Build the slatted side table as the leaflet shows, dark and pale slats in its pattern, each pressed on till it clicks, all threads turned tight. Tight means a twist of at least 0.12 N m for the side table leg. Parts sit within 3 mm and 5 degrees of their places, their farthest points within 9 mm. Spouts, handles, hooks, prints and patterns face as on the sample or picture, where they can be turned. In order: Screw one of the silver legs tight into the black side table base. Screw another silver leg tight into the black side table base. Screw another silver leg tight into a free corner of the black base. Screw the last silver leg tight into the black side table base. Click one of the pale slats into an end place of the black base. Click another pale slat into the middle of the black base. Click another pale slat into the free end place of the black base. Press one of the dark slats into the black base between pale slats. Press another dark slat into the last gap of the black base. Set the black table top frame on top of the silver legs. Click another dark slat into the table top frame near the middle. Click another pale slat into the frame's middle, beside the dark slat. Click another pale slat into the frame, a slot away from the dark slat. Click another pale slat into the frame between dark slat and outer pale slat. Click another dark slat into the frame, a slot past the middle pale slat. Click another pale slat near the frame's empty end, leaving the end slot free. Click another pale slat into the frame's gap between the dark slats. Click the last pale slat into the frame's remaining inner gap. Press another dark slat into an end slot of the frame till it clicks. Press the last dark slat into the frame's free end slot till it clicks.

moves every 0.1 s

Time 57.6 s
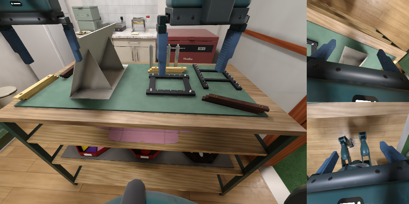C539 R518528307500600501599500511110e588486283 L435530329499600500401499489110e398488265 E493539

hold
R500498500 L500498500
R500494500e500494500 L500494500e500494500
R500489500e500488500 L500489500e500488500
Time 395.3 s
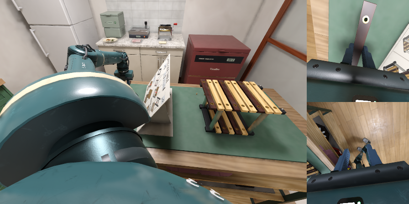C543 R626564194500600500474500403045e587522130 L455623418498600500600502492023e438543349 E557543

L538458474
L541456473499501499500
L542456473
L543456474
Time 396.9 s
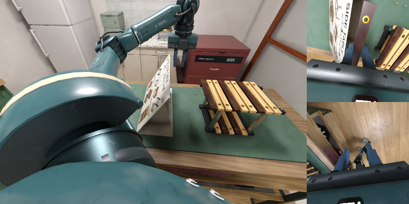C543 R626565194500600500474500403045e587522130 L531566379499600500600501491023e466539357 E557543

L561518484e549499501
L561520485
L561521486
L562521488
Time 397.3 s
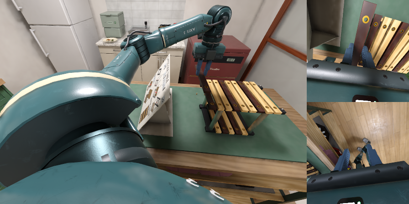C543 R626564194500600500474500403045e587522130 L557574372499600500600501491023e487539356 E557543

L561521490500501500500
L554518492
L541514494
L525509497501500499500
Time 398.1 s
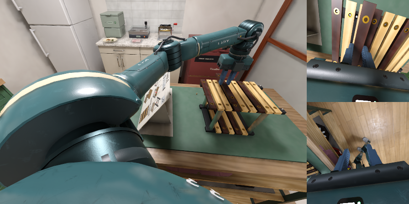C543 R626564194500600500474500403045e587522130 L582583368499600501599501490023e512540347 E557543

L500500500 B503498500
B509493500
B518486500
B527479500
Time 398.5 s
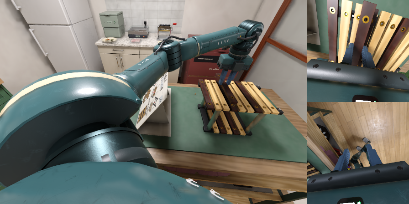C543 R626564194501600500474500403045e588522130 L582582368499600500599501490023e512540347 E557543

B535473500
B540469500
B544466500
B545465500
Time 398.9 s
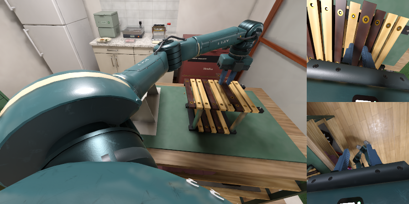C543 R626564194500600500474500403045e587522130 L582583368499600500599501490023e512540347 E557543

B544466500
B541468500
B536472500
B530477500
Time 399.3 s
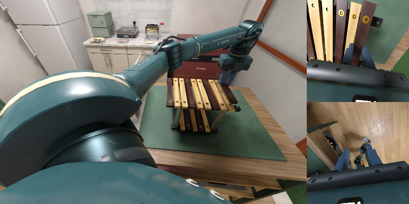C543 R626565194500600500474500403045e587522130 L582583368499600501599501490023e511540347 E557543

B521484500
B512490500
hold
hold
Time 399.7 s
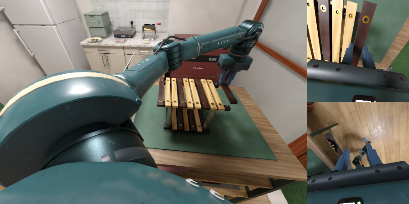C543 R626565194500600500474500403045e587522130 L582583368499600501599501490023e511540347 E557543

hold
hold
hold
hold
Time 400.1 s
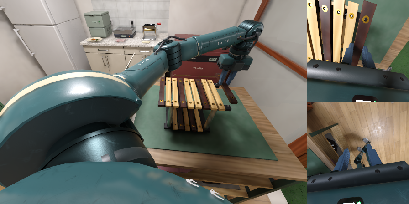C543 R626564194500600500474500403045e587522130 L582583368499600500599501490023e511540347 E557543

hold
L500509499
L500517499
L500518499
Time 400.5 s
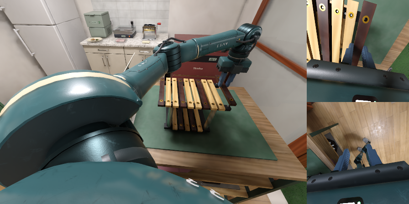C543 R626564194500600500474500403045e587522130 L582585368499600500599501490023e511541347 E557543

L500513499
L500510500
L500508500
hold
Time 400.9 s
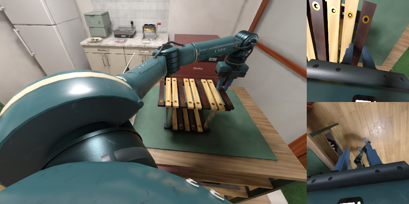C543 R626564194500600500474500403045e587522130 L582591368499600501599501490023e511544347 E557543

hold
hold
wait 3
L499500500
hold
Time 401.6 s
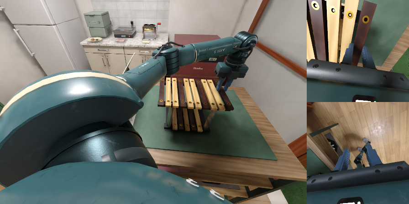C543 R626564194500600500474500403045e587522130 L582591368499600501599501490023e510544347 E557543

hold
L500500500
hold
L500500500500500500540
L500500500500500500540
L500500500500500500540
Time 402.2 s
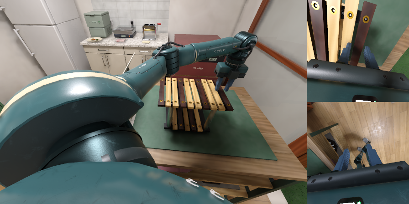C543 R626564194500600500474500403045e587522130 L582591368499600500599501490039e510544348 E557543

L500500500500500500540
L500500500500500500540
L500500500500500500540
L500500500500500500540
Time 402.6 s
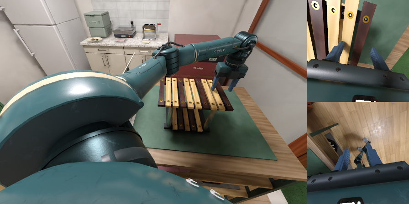C543 R626564194500600500474500403045e587522130 L582591368499600500599501490075e510544348 E557543

L500500500500500500540
hold
hold
hold
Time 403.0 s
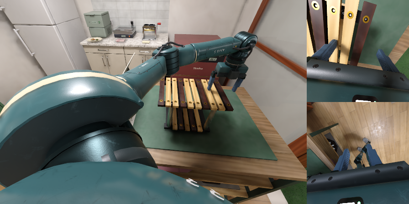C543 R626564194500600500474500403045e587522130 L582591368499600500599501490110e510544348 E557543

hold
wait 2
L496497499
L489493498500500501500
L480493497500500502500
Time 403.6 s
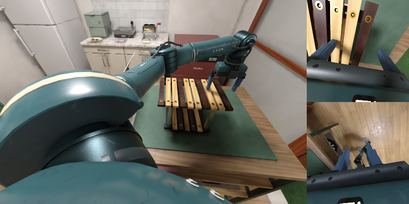C543 R626565194500600500474500403045e587522130 L580590367498600501599502490110e508544349 E557543

L472496495500500503500
L469499494500500503500
L472500495500500503500
L480500496
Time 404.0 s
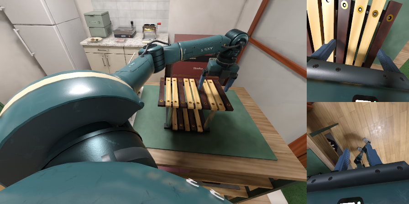C543 R626564194500600500474500403045e587522130 L568589365495600501599505490110e498544353 E557543

L491500498
hold
L500500500
hold
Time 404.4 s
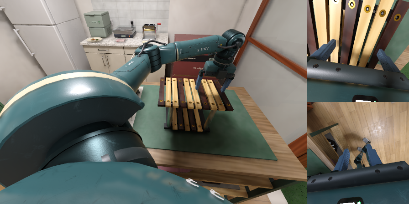C543 R626564194500600500474500403045e587522130 L566589365494600501599506490110e495545354 E557543

L500501500
L500504500
L500507500
L500508500
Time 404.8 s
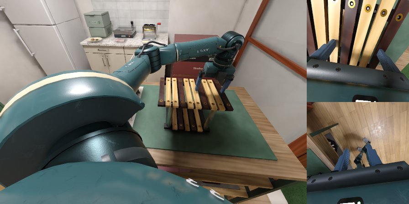C543 R626564194500600500474500403045e587522130 L566591365494600501599506490110e495545354 E557543

L499507501
L499509501
L499511501
L499513500
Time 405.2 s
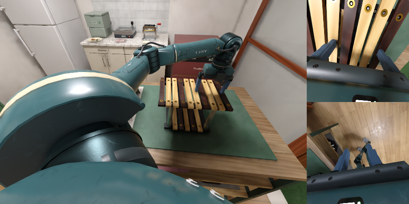C542 R626564194500600500474500403045e588522131 L566591365497600501599503490110e495546355 E557543

L498515501
L498518501
L498519501
hold
hold
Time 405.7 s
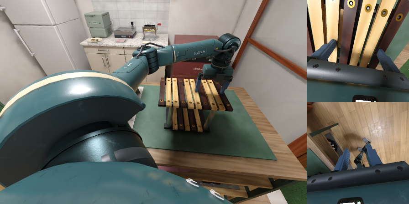C542 R626565194501600501474501403045e588522131 L566592366499600501599501490110e494547355 E557543

L498505501
L499492499
L505477490
L513463478
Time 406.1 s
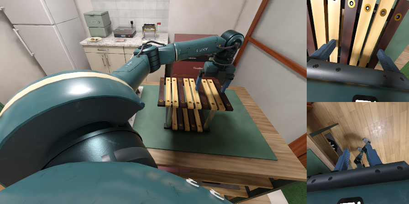C543 R626564194500600500474500403045e587522130 L566588363495600500599505490110e495544354 E557543

L520463466501500500500e521478494
L525470460500500499500e522473491
L527474457500500499500e524475489
L528474456500500498500e527476486
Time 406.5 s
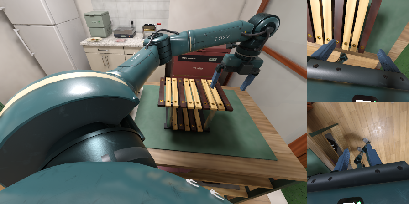C543 R626565194500600500474500403045e587522130 L576574348496600501599504490110e505535350 E557543

L528474456e528475483
L526476459499500498500
L521481466
L515487476e516488487
